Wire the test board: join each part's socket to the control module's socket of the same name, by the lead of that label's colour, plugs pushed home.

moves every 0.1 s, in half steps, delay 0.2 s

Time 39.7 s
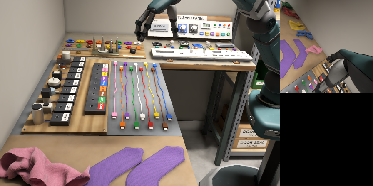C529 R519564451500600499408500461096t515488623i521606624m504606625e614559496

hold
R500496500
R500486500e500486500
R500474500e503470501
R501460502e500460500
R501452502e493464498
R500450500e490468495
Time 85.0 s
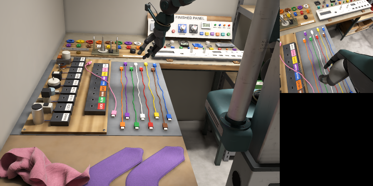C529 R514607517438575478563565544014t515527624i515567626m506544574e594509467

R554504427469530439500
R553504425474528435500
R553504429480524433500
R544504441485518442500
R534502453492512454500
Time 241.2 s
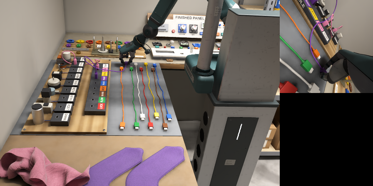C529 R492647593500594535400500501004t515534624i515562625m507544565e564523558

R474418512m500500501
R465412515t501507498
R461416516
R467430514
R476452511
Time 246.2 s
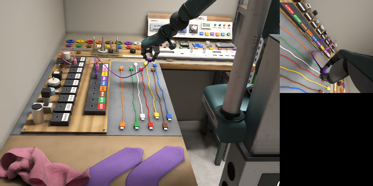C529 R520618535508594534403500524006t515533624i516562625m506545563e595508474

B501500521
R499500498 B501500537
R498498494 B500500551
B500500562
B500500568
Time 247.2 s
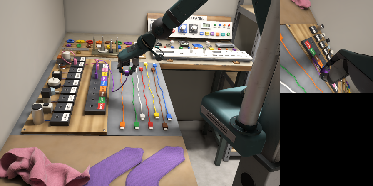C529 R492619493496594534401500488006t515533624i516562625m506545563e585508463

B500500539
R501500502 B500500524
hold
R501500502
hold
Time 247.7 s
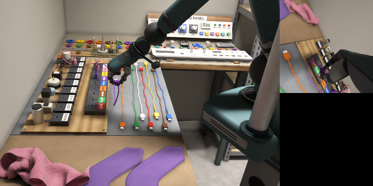C529 R487619478492594534403500475006t515533624i516562625m506545563e582508459

hold
hold
hold
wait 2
R501498525496510501500
R500498553493520505500
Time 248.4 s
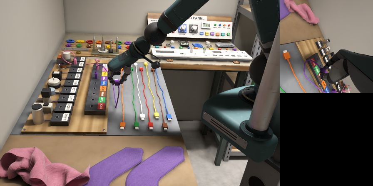C529 R487619478492594534403500476006t515533624i516562625m506545563e582508459

R501498583490532508500
R501498606487540511500
R500496617487542511500t501508498
R502496621487542511500t501509497i501492498
R504496622488542513500t501510497i501491497
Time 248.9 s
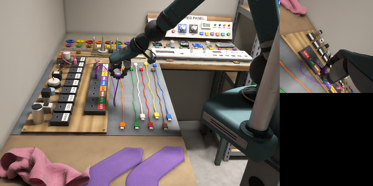C529 R487618497494596527400493502006t515533624i516562625m506545563e580510465

R504498622488540515500t501511497i501489497
R504498622488540515500t501512496i502487496m500500499
R505496624488538515500t501514496i502486496
R504496622490536514500
R504496622491536516500
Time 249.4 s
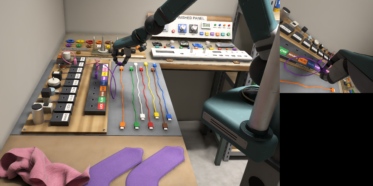C529 R487618524491598519408485536005t515534624i515561625m506545563e577513473

R506498621492536518500
R506498621492534518500
R506496621492532518500
R506496621492532518500
R506498619492530518500
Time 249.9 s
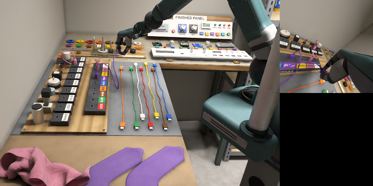C529 R487617558481597513430477568004t514534624i515561625m506545562e573521489

R506498619492530520500
R500498617491530522500
R494498611491532527500
R476496586487532535500
R457494552485530542500
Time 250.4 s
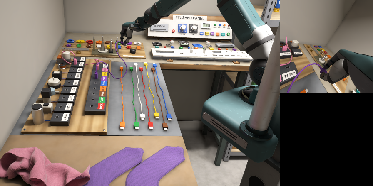C529 R487616589467594511457475586004t514534624i515561625m506545562e569533503

R443492519483526547500
R435492498481522547500
R430496489479520548500
R427502486479518546500
R415516478480512544500
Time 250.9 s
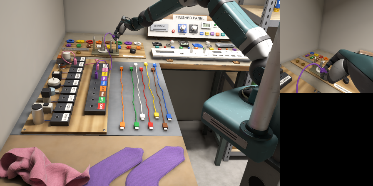C529 R474614598439579509486478597004t514534624i515561625m506545562e565541507

R408532470480506539500
R406550464483502530500
R411558467489498521500
R420564474494496513500
R429568481496494508500
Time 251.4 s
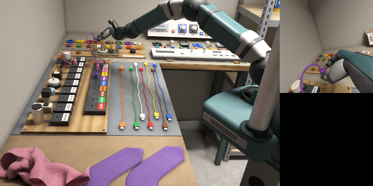C529 R450619591415553503501495600004t514534624i515561625m506545562e554556507

R443556491
R458538496501496502500
R470520498
R476510498500498500500t503511497i502488496
R480504499t502507498i501492498
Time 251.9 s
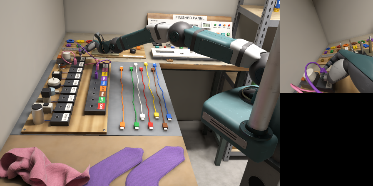C529 R432634587412547498497499600004t514534624i515561625m506545562e545581507

R485502501t502505498i501494498m500500501
R494500500
R498500501501500502500t501506498
R500498500m500500501
hold
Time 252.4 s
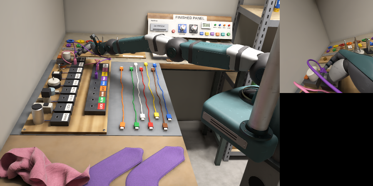C529 R427636586412547497496499600006t515533624i515561625m506545563e544594506

hold
hold
R504504500502500499500
R507508502
R505506502502500499500
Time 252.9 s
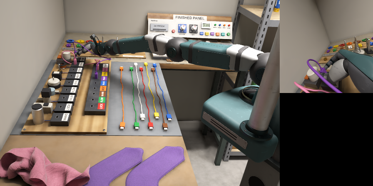C529 R427636586412547497496499600005t515533624i516562625m506545564e544594506

R501504502
R500504500
R500504500
R500504500
hold
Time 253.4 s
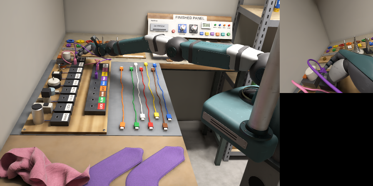C529 R428637586412547497496497600005t515533624i516562625m506545564e545594506

Rt499507498i501493498
R502502499501500497500t499508498i501492498
R504502499t499510497i501490497m500500499
R504502500t500511497i502489497
R503502501499500498500t500509498i501490497
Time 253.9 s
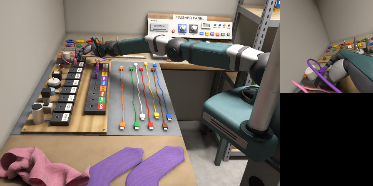C529 R428637586412547497495497600005t515533624i516561625m506545564e544594506

R502504499t500511497i501489496
Rt500513496i501488496
R500506500t500514496i502487496
hold
hold
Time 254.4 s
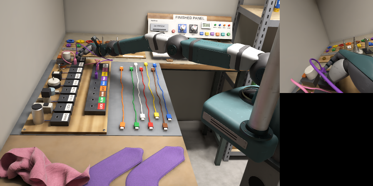C529 R429638586412548497495497600005t515533624i516561625m506545563e544592506

hold
R501506502t501516495i503485495
R501508502i503484494
R502510499
R501512497
R500512500
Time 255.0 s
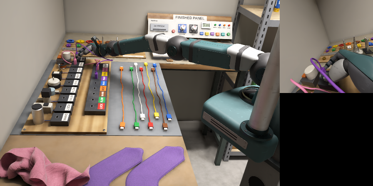C529 R429638586412548497495497600005t516533624i516560625m506545563e545593506

R501512502
R500514500
R499514498
R499516498t498517495
hold
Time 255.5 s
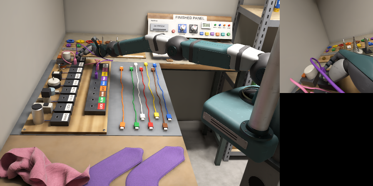C529 R429638586412548497495497600005t517533624i517560625m506545563e545593506

hold
R501516502t499519493i502484494
R501516504t499521492i502482493
R501516502
hold
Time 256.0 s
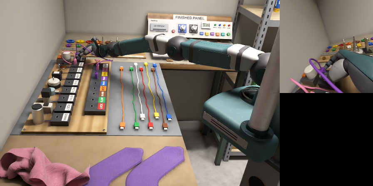C529 R429638586412548497495497600005t516533625i517560625m506545563e545594506

hold
R501514502
hold
R499514498
hold
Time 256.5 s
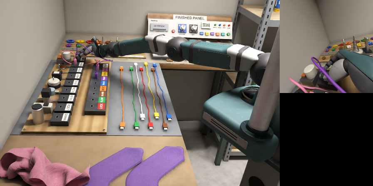C529 R429639587412548497495497600004t517533624i516560625m506545563e545594506

R500514500
hold
hold
R500506500t497518493i503483493
R502498499t497517494i503484494
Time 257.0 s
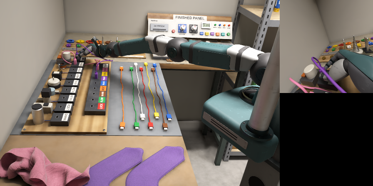C529 R429639586412548497495497600004t517533624i516560625m506545563e545595506

R502496499t497516495i503485495
R501494502t498516495
R501492502t498513496i501488496
R501490502t499511497i501490497
Rt500513496i501489496
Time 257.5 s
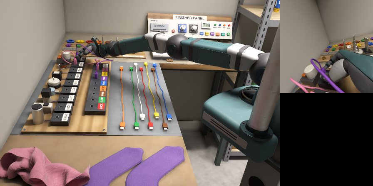C529 R429638586413548497495497600005t514533624i517560625m506545563e544592506

Rt501515495i502488495
Ri502487495
Rt502515495
hold
hold
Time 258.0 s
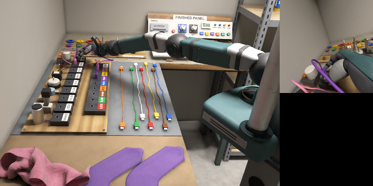C529 R429638586413549497495498600005t512533624i516560625m506545563e544591506

hold
hold
hold
Rt502510497i501492498
Rt503507498i501496499
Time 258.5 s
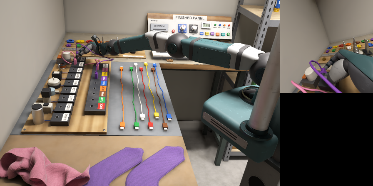C529 R429636587412548497495497600005t512533624i516560625m506545563e545591507

Ri501495499
R499500498t502506499m500500501
hold
hold
R503500501
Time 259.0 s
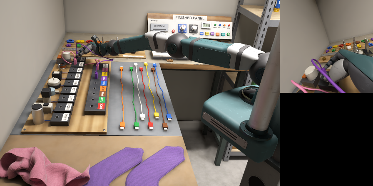C529 R429637586413548497495497600005t514533624i516562625m506545563e545591507

hold
hold
hold
R499496498503500501500
R497494497503500503500
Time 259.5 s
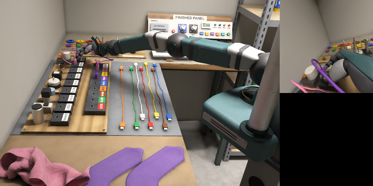C529 R429637586413548497495497600005t514533624i516562625m506545564e544590507

R497498499
R500504500501500502500
hold
R500502500
R500502500
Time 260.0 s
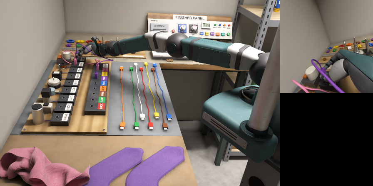C529 R429637586412547498495496600005t514533624i516562625m506545564e544590506

R500504500
R500502500499500498500
R502502499500500496500
hold
Rt502506498m500500501
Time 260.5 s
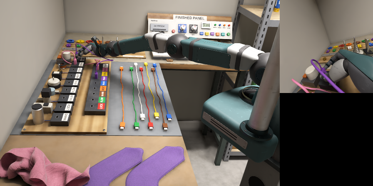C529 R429637586412548497495496600005t514533624i516562625m506545564e544591506

R500502500500500500500
R500504500
hold
Rt501507498i500493498
Rt501508498i501491497m500500499
